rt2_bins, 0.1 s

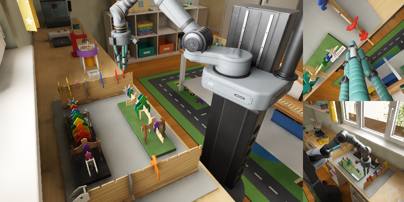R 250 -552 214, 1 -1 -100, -33 -94 1, 24. Base. Camera 832 391 710, -53 -63 -56, -76 65 0

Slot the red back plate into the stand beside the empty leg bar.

0 125 120 126 130 128 107 207 128 128 128
